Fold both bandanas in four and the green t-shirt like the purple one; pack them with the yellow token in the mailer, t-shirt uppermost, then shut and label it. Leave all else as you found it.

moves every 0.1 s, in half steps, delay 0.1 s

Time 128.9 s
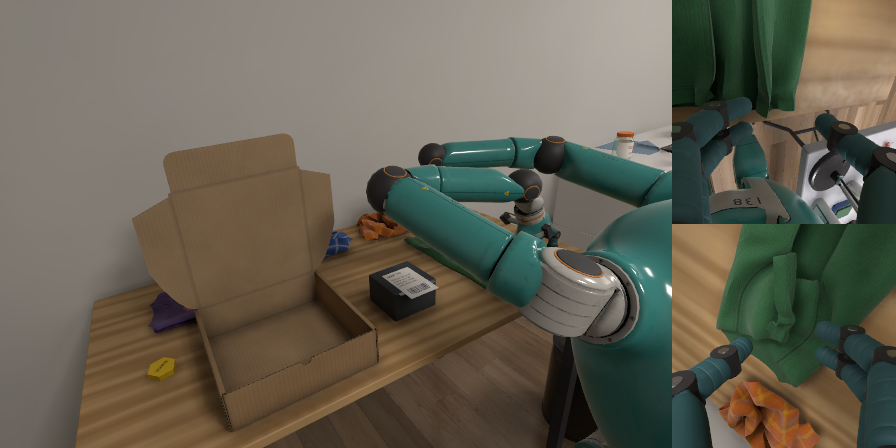C523 R564620515519594530450535421052t500465646i512534647m488534647e627569494 L610624457537591520580458543053t500535645i512466647m488465647e517561427

R503500498500498500500t500512500i500488500m500488500 L496498497498498501500t500488500i500513499m500512499
R510498497497496499500t500503499i500497499m500497499 L494498497497496502500t500497500i500503500m500503500
R517496497496494500500t500513497i500490498m500490498 L491496496497494502500t500489497i500509498m500509498
R523494496496492500500t500503500i500498500m500499500 L487494493497492502500t500498500i500501500m500502500
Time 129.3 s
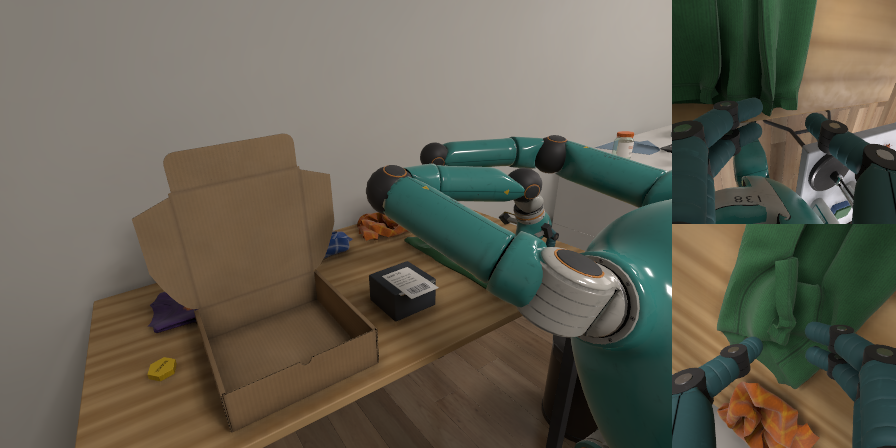C523 R565620514518594529452534419036t500473645i512526646m488526646e629569495 L609624457536591519580459545036t500527645i512474647m488473646e517561426

R529492495494490501500t500512497i500490498m500491498 L483494491495488503500t500489497i500509498m500508498
R536492491494488501500t500498501i500500501m500499501e548486521 L478492489493484504500t500501501i500501501m500501501
R544492489492484502500t500506498i500496499m500496499e553476521 L474490487491482505500t500495499i500505499m500505499
R547490485489482501500t500495502i500503501m500502501e556476519 L472490486489480504500t500487496i500511497m500511497
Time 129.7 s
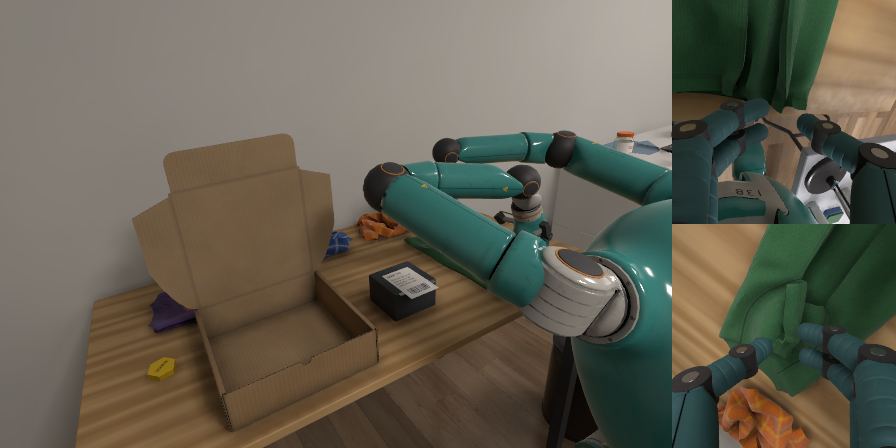C523 R572618513515595527459531414022t500481644i512520646m488521646e636568499 L605622455532593519575463554024t500520644i512480646m488479646e515559424

R549492482489482501500 L473492488489480504500t500503502i500498501m500499501
R548492480489482501500m500502501 L474492490490480506500
R548494480489482501500 L474494490488478507500
R546496476489482501500 L476494490488478507500
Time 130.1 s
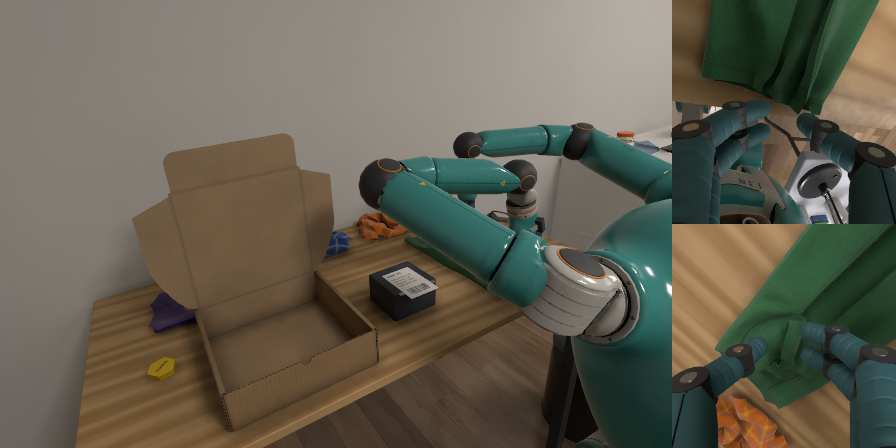C523 R583617509510597521471523407027t500477646i512521646m488522646e649564503 L598620452526595515567470568024t500521645i512480646m488480646e513556420

R543496474489482501500 L479494491490478506500t500501500
R541498470489482501500 L480496493490478506500m500499500
R537498468489482501500 L483498494490478506500
R537500463488482500500e539496504 L486500496490476506500
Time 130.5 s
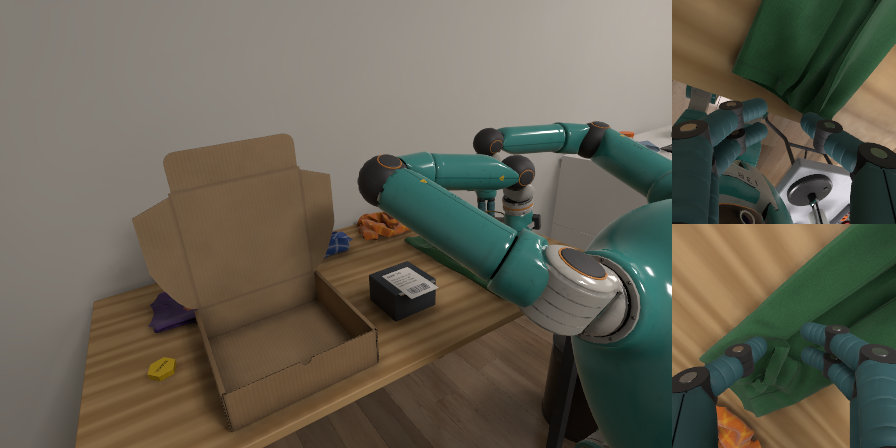C523 R592616502506599515483516403027t500477646i512522646m488522646e660565506 L594619450520597511556479580027t500523646i512478647m488478647e513554418

R535500460491482500500 L487500498491472505500
R536502455494482501500 L487502498493468504500e506482494
R537506452493482499500 L487502498493466504500
R538506449493482499500 L487504498491466505500
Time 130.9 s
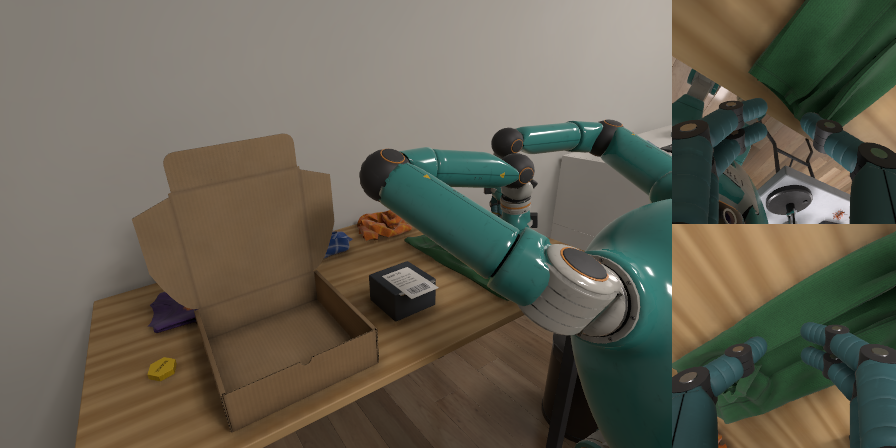C523 R599616493503599510497510401027t500477646i512522646m488522646e668564507 L591619449515598509538486592027t500523646i512478647m488478647e514551417

R539508446492482502500 L488504500491468505500
R537510447492484502500 L489504501494468506500
R537510447493484499500 L489506501494466506500
R534510449493482499500e520498498 L491508500493466504500
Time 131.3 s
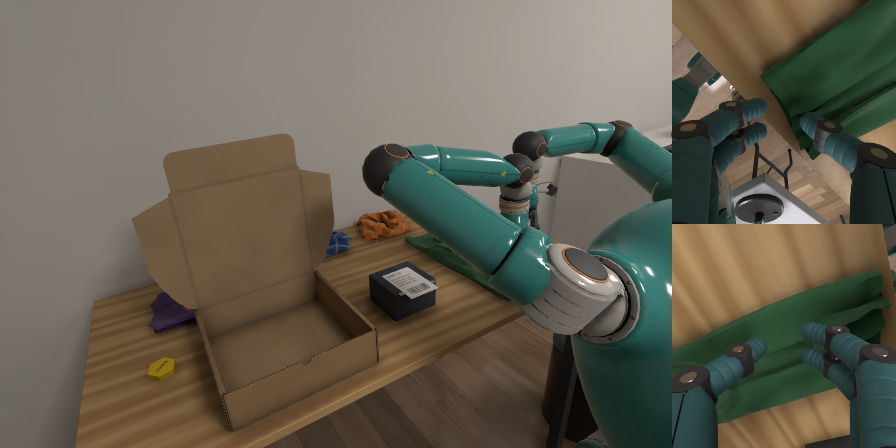C523 R607618482501600506509505401027t500477646i512522646m488522646e675566507 L588620449509599507514492599027t500523646i512478647m488478647e515549417

R529512454493482499500 L494508501493468504500
R526514460494484501500 L495506503494470506500
R520514466494486501500 L497508504494472506500
R516514471496488500500 L499512503495476503500
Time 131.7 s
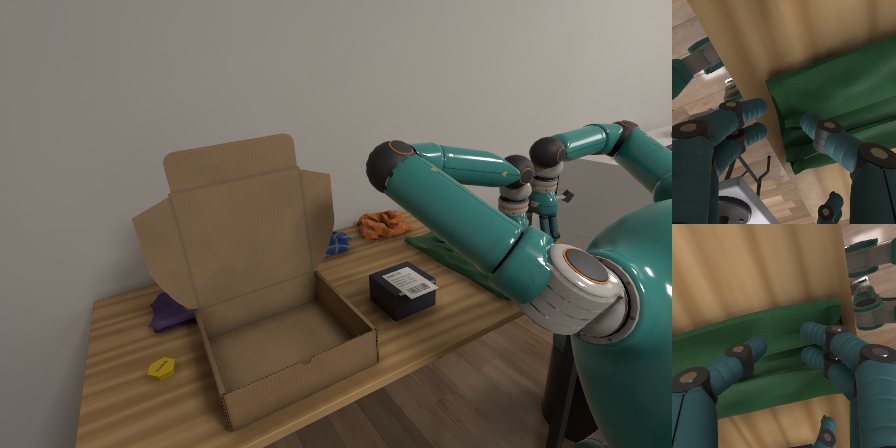C523 R614621472500600501522501402027t500477646i512522646m488522646e678566507 L587622450505600503491497600027t500523646i512478647m488478647e517548419

R511516471497490499500e493514504 L499514503497480504500
R508520473500492500500e489514504 L500516504497484504500
R505522476500492500500e489512504 L503518505497486504500
R503522480500494500500e489510504 L504518503499486503500
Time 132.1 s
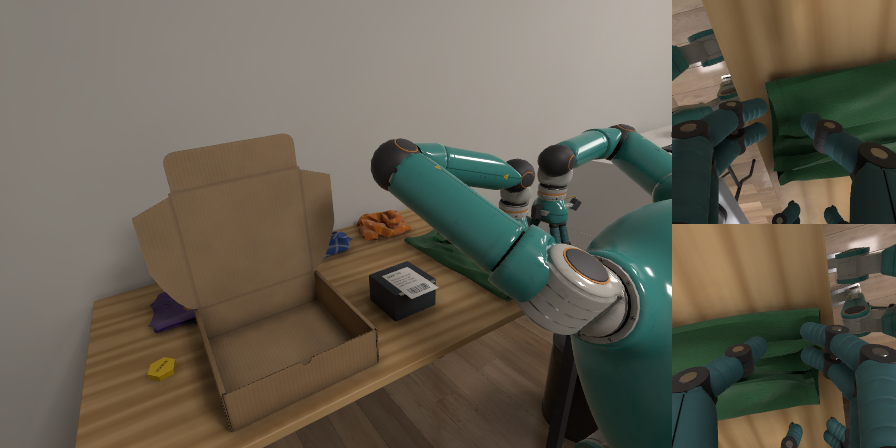C523 R616624466500600500529500404027t500477646i512522646m488522646e677568507 L587625450502600501476499597027t500523646i512478647m488478647e519548421

R500520484500494500500e486512503 L504516503499488503500
R500516488 L502516503498490501500
R500514491500496500500 L503514505498492501500
R497510495 L504508503
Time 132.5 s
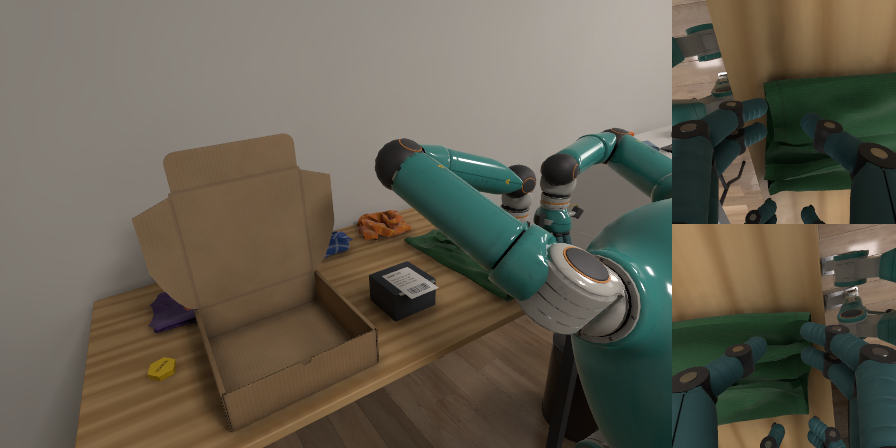C523 R616628463500600500533500405027t500477646i512522646m488522646e675571508 L587629451500600500468500595027t500523646i512478647m488478647e521548424

R498506497500498500500 L503504501500498500500
L500502500500498500500
L500502500
hold
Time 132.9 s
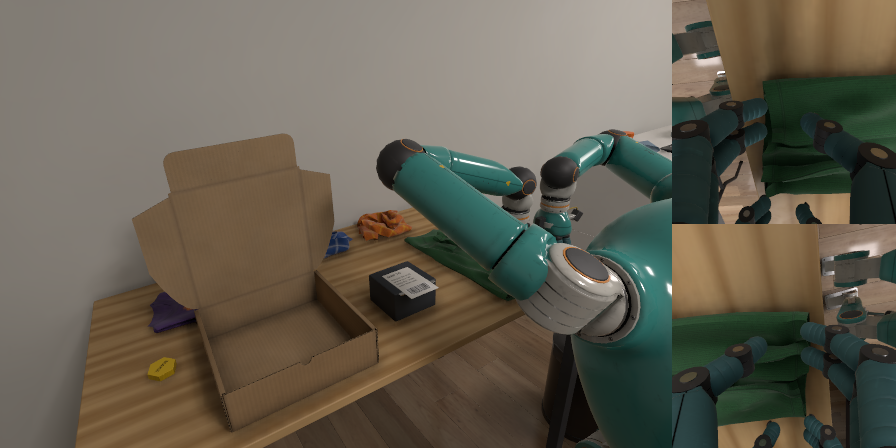C523 R616629462500600500534500406027t500477646i512522646m488522646e674572508 L588630451500600500466500594027t500523646i512478647m488478647e522549425

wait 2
R497508499 L498506501500498500500
R496524500 L496518505500494500500
R493532499497500499500 L494528506500490500500
R495532498 L493530504500490500500
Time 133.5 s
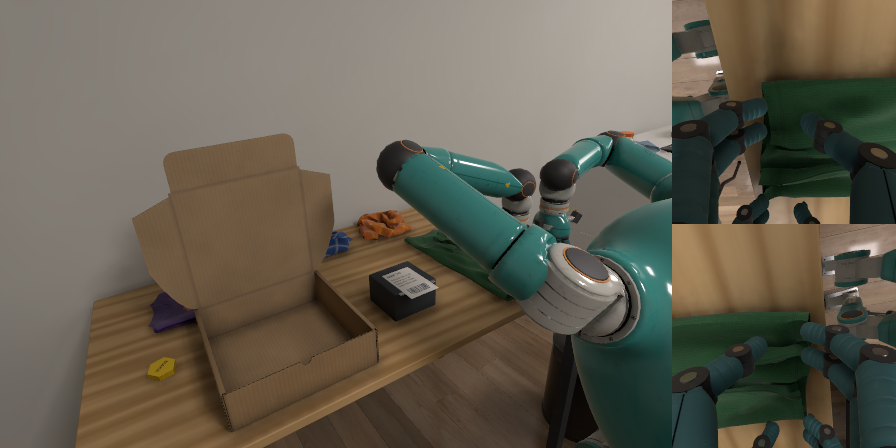C523 R615632462500600500534500406027t500477646i512522646m488522646e673573509 L587631452500600500464500593027t500523646i512478647m488478647e522550425

R496526500 L497524502500492500500
R498520501 L498518501
R500514500 L500512500
R500510500 L500510500
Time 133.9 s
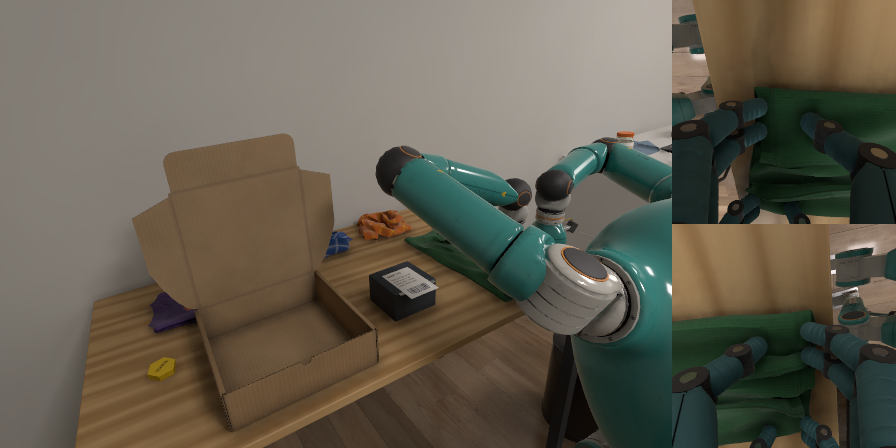C523 R614637462500600499534499406027t500477646i512522646m488522646e672577509 L586637452500600500459500591027t500523646i512478647m488478647e522553427

R500506500 L500508500
R500506500 L500508500
Lt500501500
L500506500
Ri500501501
Rm500501501
hold
Ri500502501 Lm500500501
Li500499500
hold
Lm500499501
Rm500501501
hold
Rt500505500i500496500m500495500 Lt500496500i500504500m500504500
R499504503i500495500 L497506504
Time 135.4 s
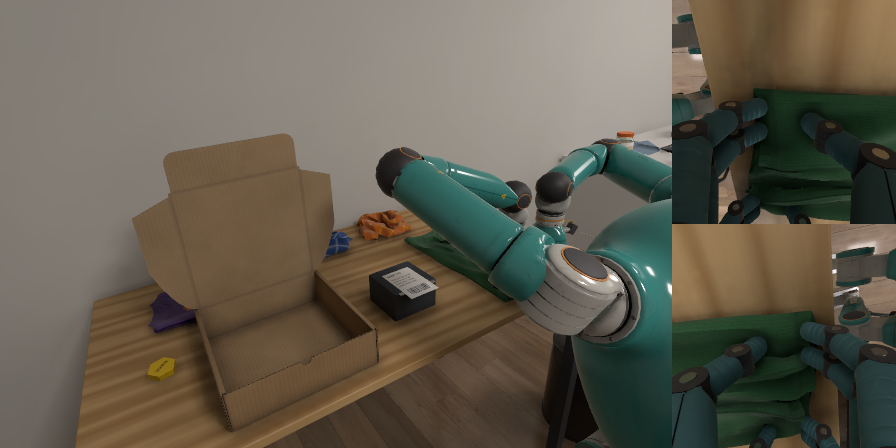C523 R614638462500600499534499406027t500477646i512521647m488522647e672578509 L586638452500600500459500591028t500523645i512478646m488478646e522553427

R498506505t500505500i500495500m500495500 Lt500495500i500504500m500504500
R498506508t500505500i500495500m500495500 L497506506t500495500i500504500m500504500
Rt500505500i500495500 Li500504500m500504500
R498506505t500505500i500495500m500495500 L496506505t500496500i500504500
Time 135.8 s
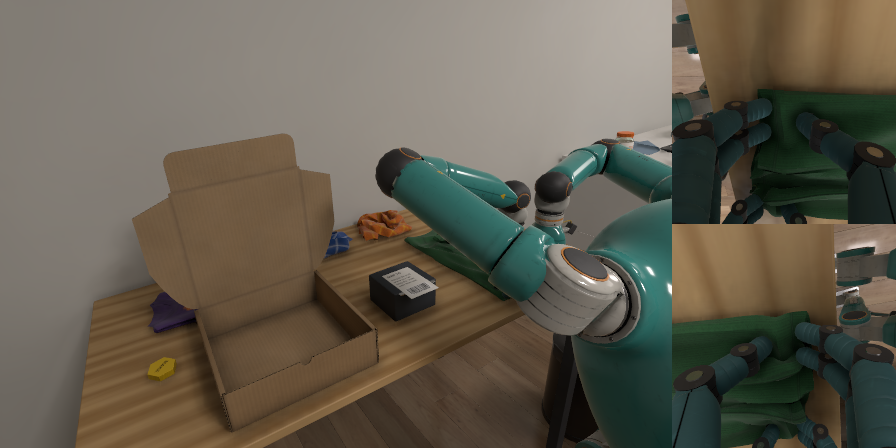C523 R614638462500600499534499406017t500482646i512517646m488517646e672578509 L586638453500600500459500591019t500518645i512482646m488482646e521553427

R498504508t500506500i500495500m500495500 L497506506t500496500i500504500m500504500
R498506508t500506500i500495500 L497506506t500496500i500505500
R498506505t500506500i500495500m500495500 L496506505t500496500i500505500m500504500
R498506505t500506500i500495500m500495500 L496506505t500496500i500505500m500504501
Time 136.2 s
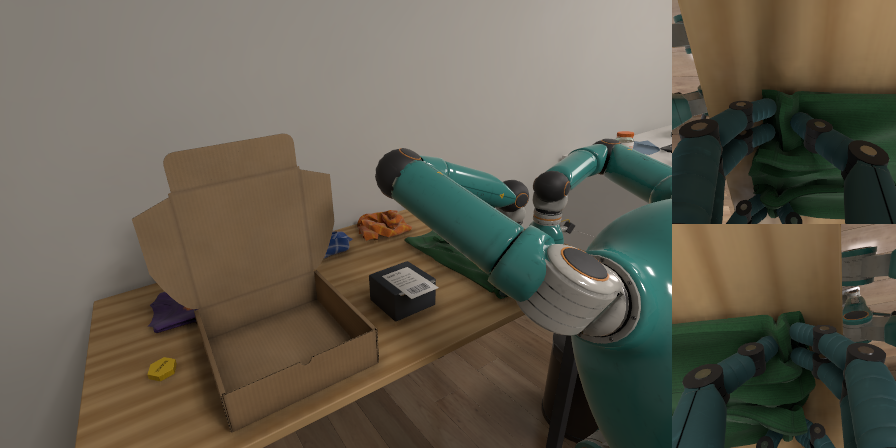C523 R613638463500600499534499406007t500488646i512512647m488513646e672578509 L586638454500600500459500591011t500514645i512486647m488485646e521554427

R498506505t500501499i500494500m500495500 L497506504t500496500i500505500
R500506504i500494500m500494500 Lt500495500i500505500m500504500
Ri500493499m500494499 Lt500495500i500506500m500505500
Ri500493499m500493499 Lt500499500i500506500m500505500
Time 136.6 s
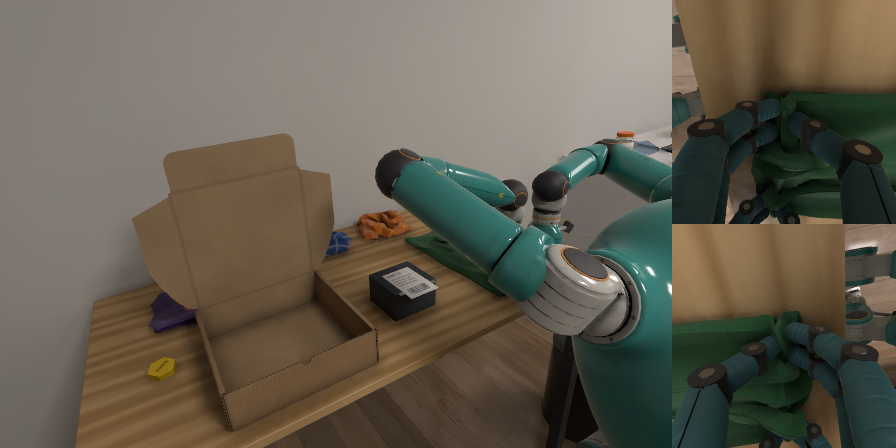C523 R613638464500600499534499406003t500489646i512509648m488510647e673578509 L585637455500600500459500591005t500511646i512490647m488488647e521554427

Ri500498499m500493499 Li500504499m500506500
R499504503t500501499 Li500502499m500506499
Rt500507497i500493497m500495497 Lm500504499
Rt500518491i500485493m500488493 Lt500488495i500511496m500509496
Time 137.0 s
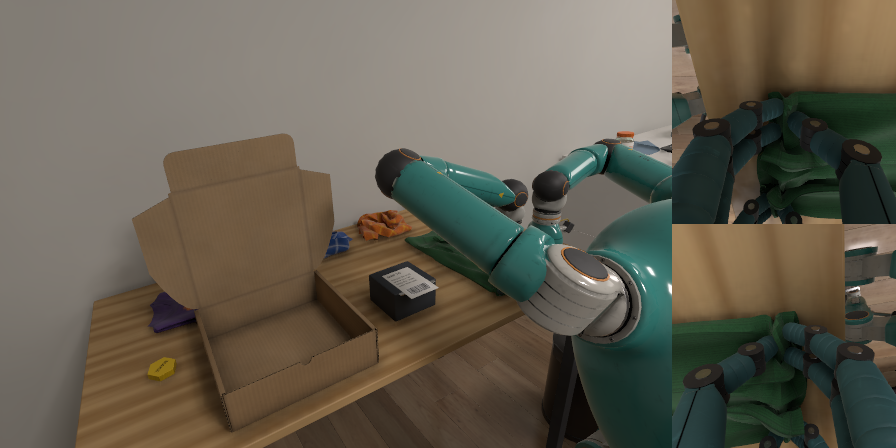C523 R613638464500600499534499406002t500487646i512507647m488506647e673578509 L586637455500600500459500591003t500512646i512492648m488491647e521554427

Rt500527485i500478489m500481489 Lt500478488i500519491m500516492
R501504502t500528484i500478488m500479488 Lt500471482i500524487m500522488
L498506501
hold
Lt500473484
hold
R501502502
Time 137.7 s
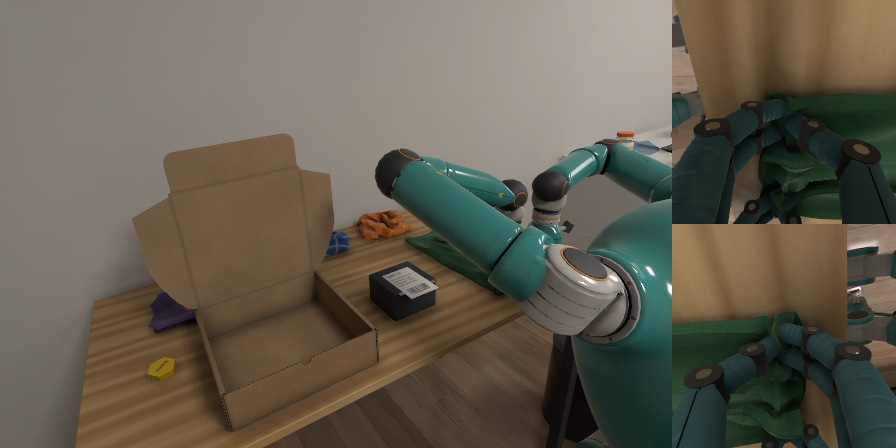C523 R613638464500600499534499406000t500489645i512504646m488505646e673578509 L585637455500600500459500591000t500509645i512494647m488493646e521554427

R501500502 L497502504
R500496504 L496500505
R499492507500498500500 L496494505
R499486510 L495488507
R500482512 L494482510
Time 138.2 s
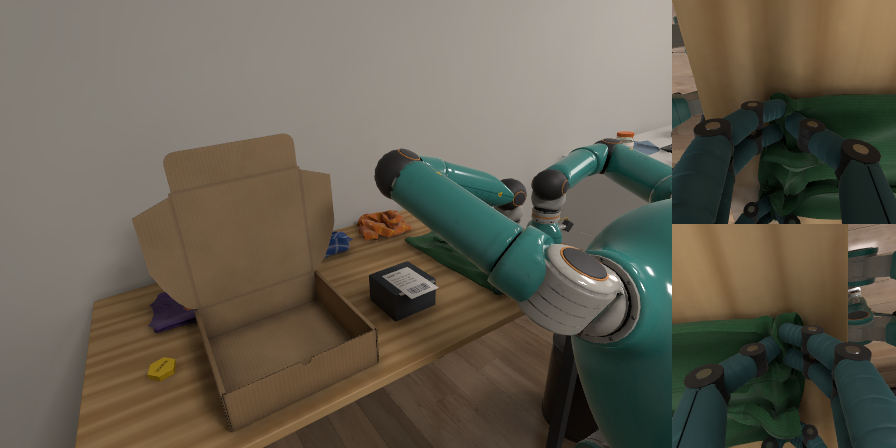C523 R613637465500600499535499406000t500489645i512504646m488505646e673577509 L585637455500600500459500591000t500509645i512494647m488493646e521554427

R499478514 L493478513501498502500
R496472518502498499500 L490474515
R495468524 L489470517
R491466525501498502500 L487466521500498500500
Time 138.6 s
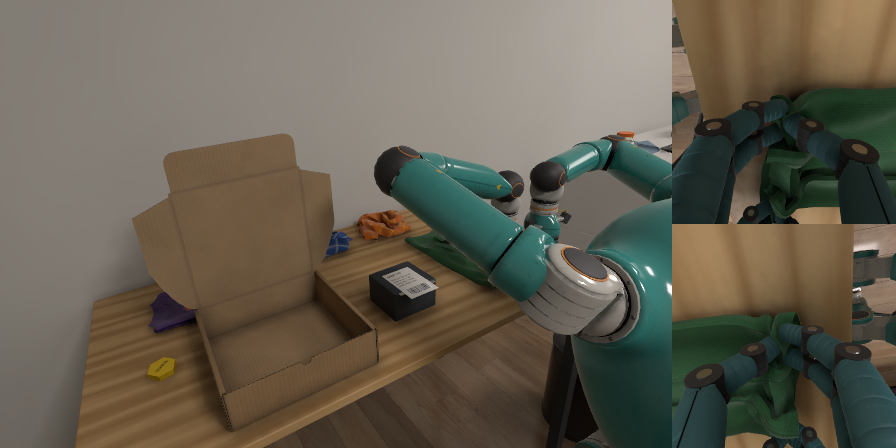C523 R613632468500600500535500406000t500489645i512504646m488505646e675575509 L583632458499600500459500591000t500508645i512495646m488493646e521552425

R491464528500498500500 L487464526
R487462530500498500500 L486462528
R485462531500498500500 L485464531
R484462534 L485464531
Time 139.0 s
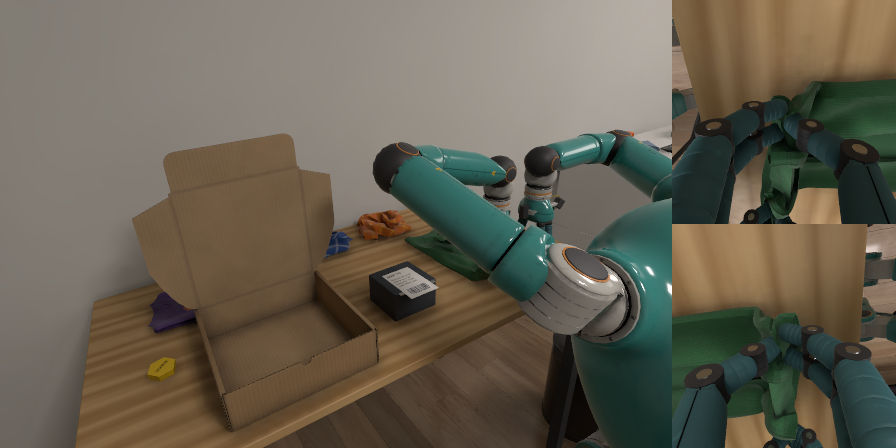C523 R611625474500600500537500407000t500489645i512504646m488505646e677572508 L581624463499600500458500591000t500508645i512495646m488493646e520550424

R483464535 L484464534
R481466536 L483466535
R481468536503498501500e494484497 L483468535
R482470538e491484496 L484470537503500501500
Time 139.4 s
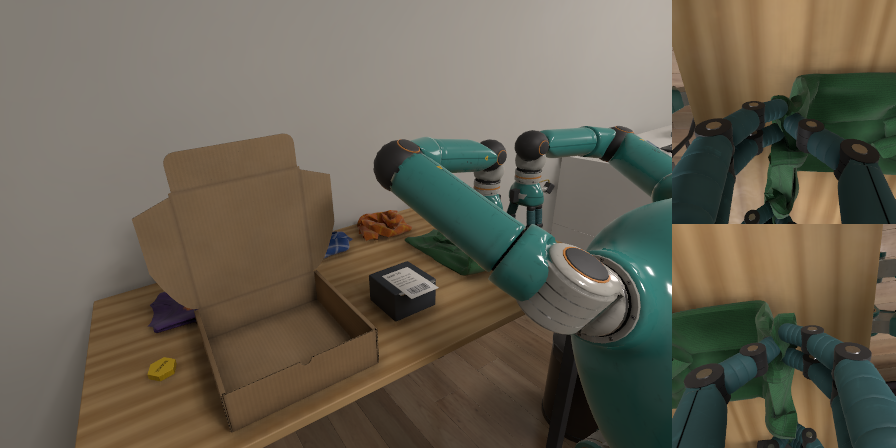C523 R607617482500600500537500407000t500489645i512504646m488505646e676569508 L577617470500600500458500591000t500508645i512495646m488493646e521549423

R480472538e492488498 L484472537
R481472540503498501500 L484472537504500503500
R479472541504498503500 L482472538e515488506
R479472541504500503500 L481474540504500503500
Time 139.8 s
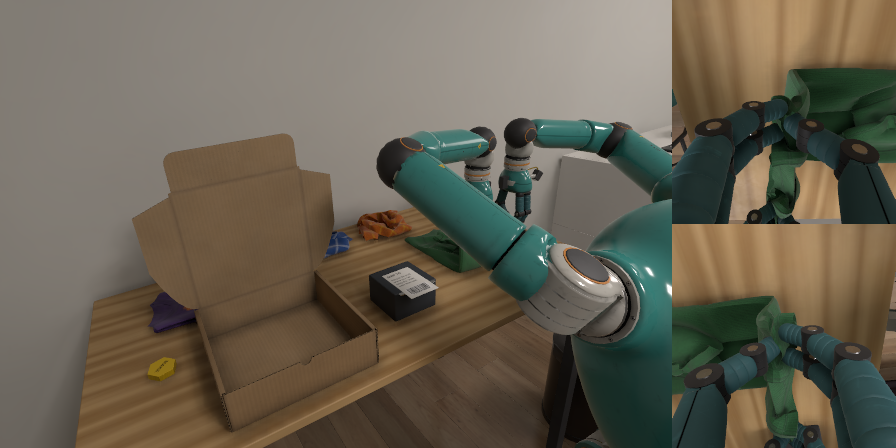C523 R603611490500600501538501408000t500489645i512504646m488505646e674566507 L573610478499600501458498591000t500508645i512495646m488493646e522548424

R479478541504500503500 L479478541504500503500
R478484542505498502500 L481482540504500503500
R479488544505498502500 L481488540505500502500
R479494544505500502500 L479496541505500502500
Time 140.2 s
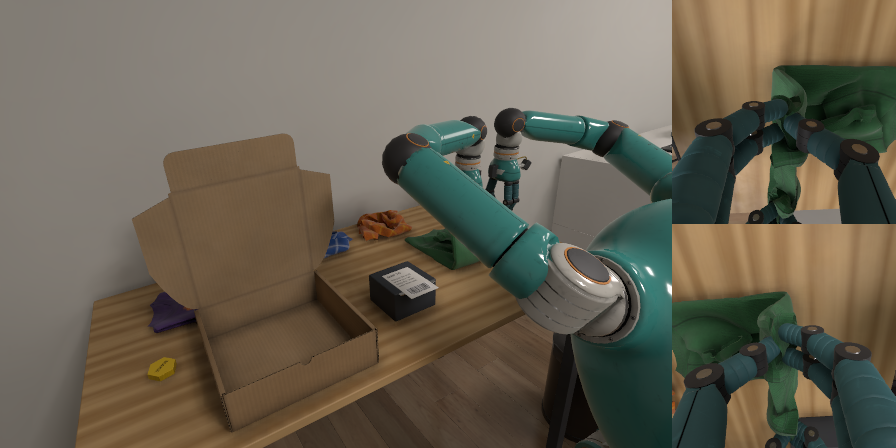C523 R599606499498600504539504408000t500489645i512504646m488505646e671565507 L569605487497600503458496591000t500508645i512495646m488493646e525547426

R479502544506500503500 L479504541506500503500
R479508544507498505500 L480508543506500503500
R479510544507498505500 L480510543506500503500
R478512547506498503500 L480514543507500505500
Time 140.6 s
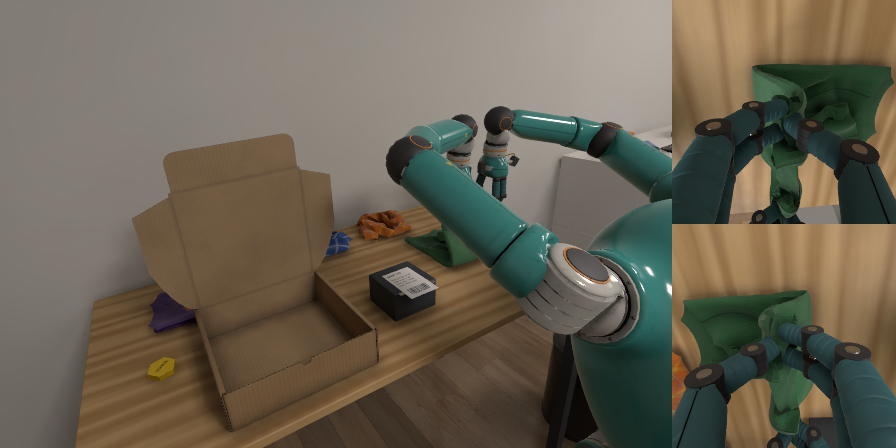C523 R594606509496600508540509409000t500489645i512504646m488505646e668566507 L565605496496600508458491590000t500508645i512495646m488493646e527549429

R477516545506500503500e488502500 L479516541507500505500
R479518544507500505500 L479518541506500503500
R480518543509498504500 L481520540508500502500
R481522540508498502500 L482520538509500504500
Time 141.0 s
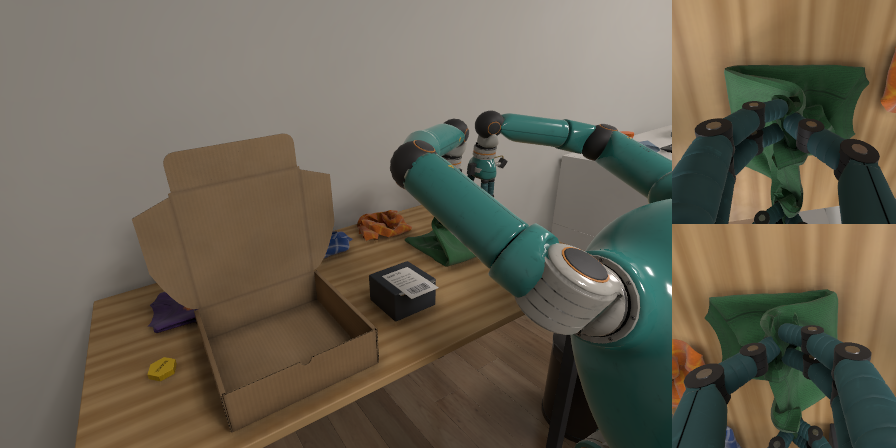C523 R589609519493599513540514409000t500489645i512504646m488505646e665567507 L560609505493599512459486590000t500508645i512495646m488493646e529552432

R480526538507500505500 L484524537509500504500
R480530538507500505500m500480489 L482530538509500504500
R483532539509498504500 L483536535507500505500
R482536538509498504500 L484536534507500505500
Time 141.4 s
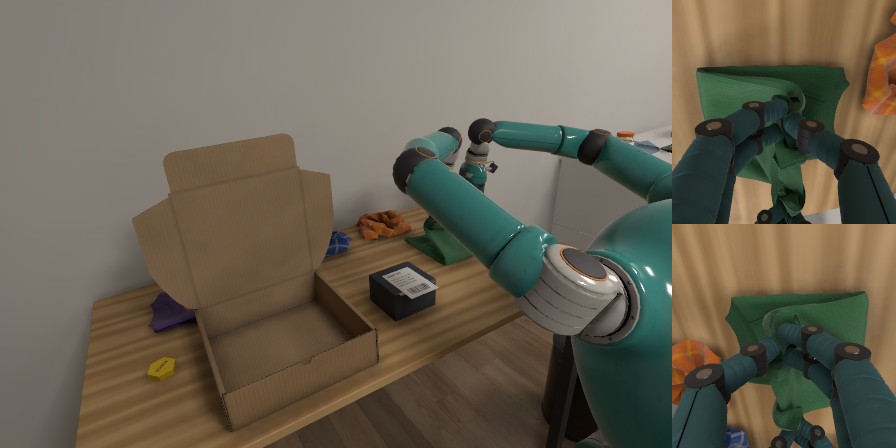C523 R585614528491598518540520411000t500489645i512503646m488505646e663571508 L556614513490598518459479589000t500508645i512495646m488494646e531556435

R482536533507500505500 L485538531509500504500
R484536529507500505500 L486536528509500504500
R488534527509500504500 L489534525506500503500
R490532524506500503500 L489530522506500503500
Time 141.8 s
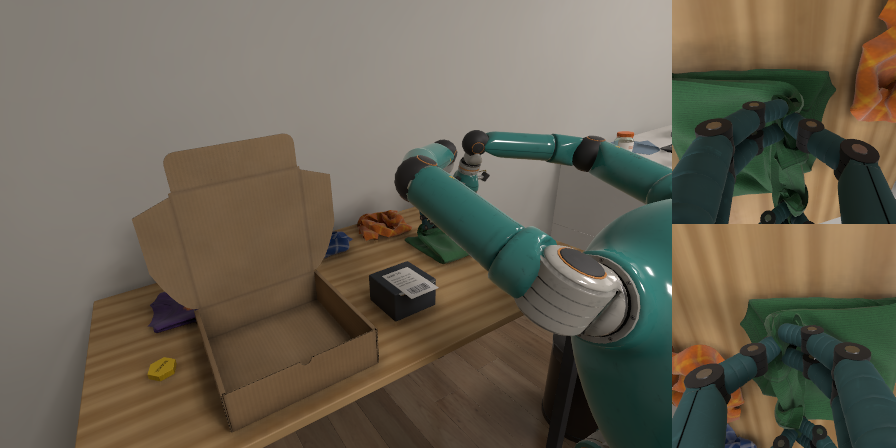C523 R581622535488597523540526412000t500489645i512503646m488505646e661575508 L553622520487596523460473588000t500508645i512495646m488494646e532561438

R492528518506498503500 L491528517506500503500
R492524514506498503500 L493524513505500502500
R494520510504500503500 L497518511504500500500
R496516509i500480489 L496516509503500501500
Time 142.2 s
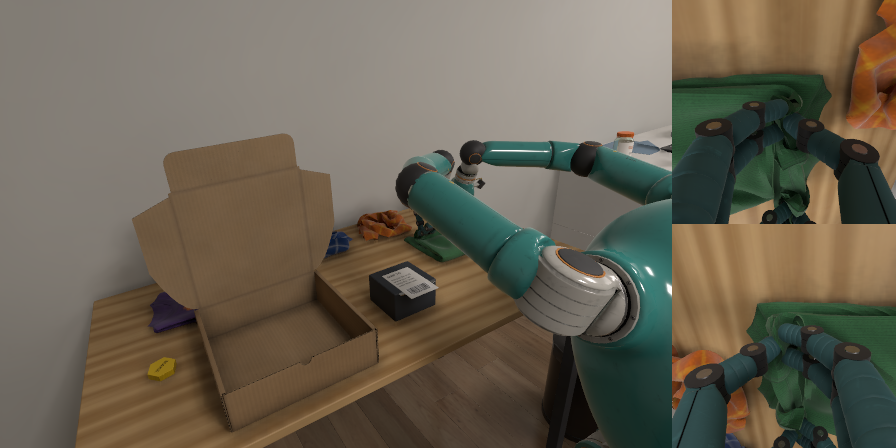C523 R579628540486595528540531414000t500489645i512503646m488505646e661578509 L551628524485595527461469587000t500508645i512495646m488494646e532564439

R497512506503500501500 L497514506
R497508504 L497508504503500501500
R499504503501500502500 L498504501
hold
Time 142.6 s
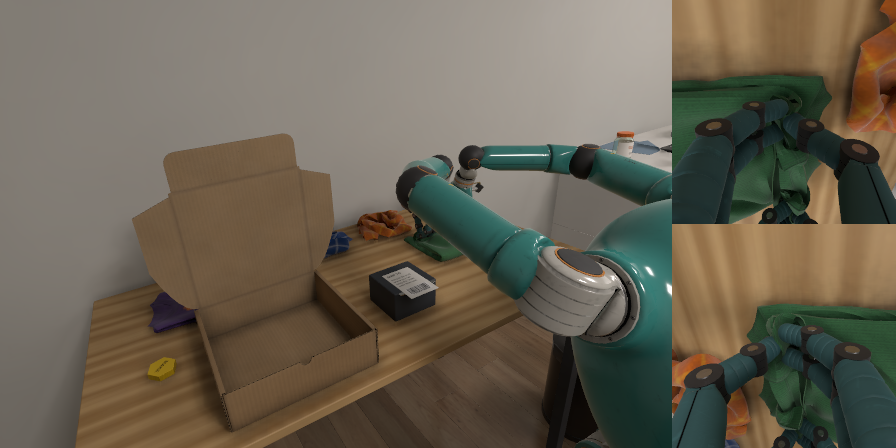C523 R579631541485595529540533414000t500489645i512503646m488505646e660580509 L550631526485595529461467586000t500508645i512495646m488494646e533566440

hold
hold
hold
R502498499499500498500 L500498500497498499500
R501498497496500497500 L501496497
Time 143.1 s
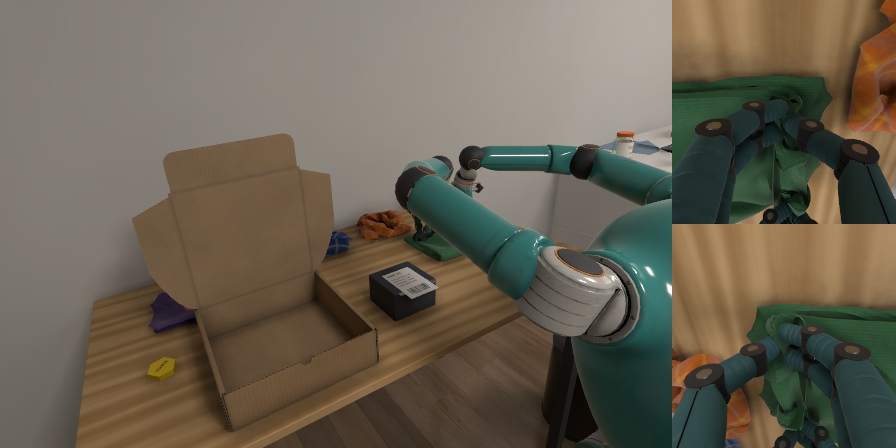C523 R579631541485594529540533414000t500489645i512503646m488505646e660580509 L550631526485594529461467586000t500508645i512495646m488494646e532566440

R502496495495500498500 L502496495495500498500
R503496494494500497500 L502494492494500497500
R505496493493500495500 L505496493493500495500
R504498491493500495500e496488497 L502498492491500496500
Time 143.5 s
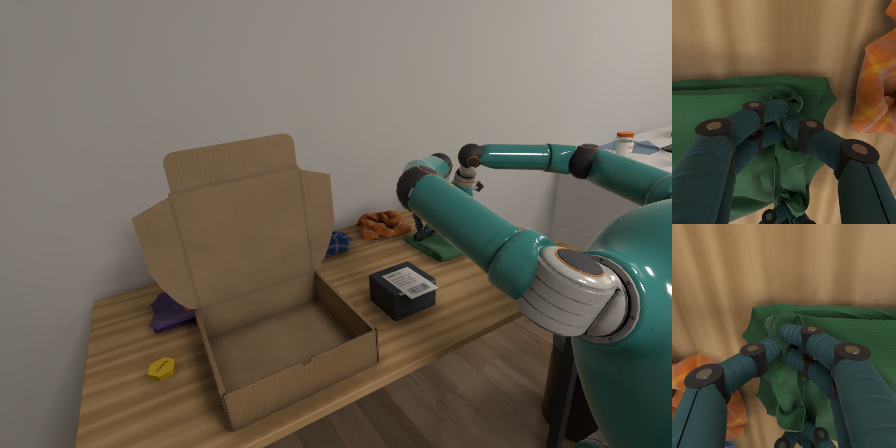C523 R579630540487596525540528413000t500489645i512503646m488505646e660580509 L551630524486596525460472587000t500508645i512495646m488494646e533566440

R506502490491500496500e497492499 L504502491491500496500e507500505
R506504490491500496500 L505504488493500495500e503496501
R508510489493500495500 L505506488493500495500
R508512489494500497500 L505512488491500496500
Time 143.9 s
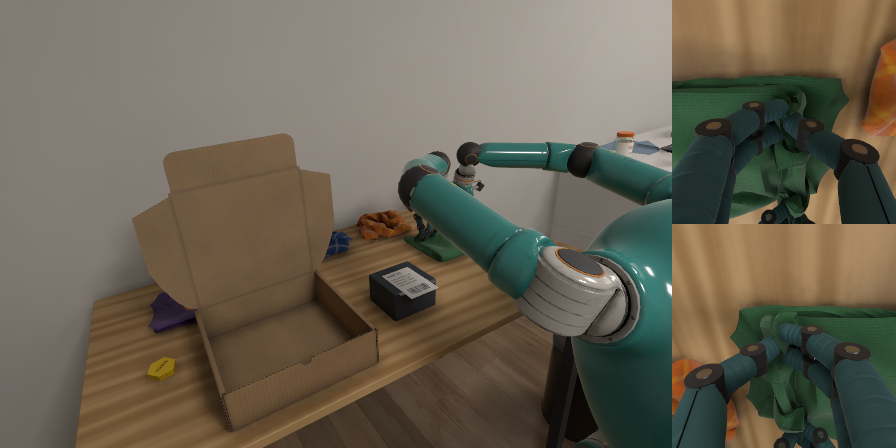C523 R581631538490598519541521411000t500489645i512503646m488505646e659579508 L552630522490598519459478588000t500508645i512495646m488494646e534566441

R507514492494500497500 L504514491
R504510495 L503510494496500497500
L500506496
hold
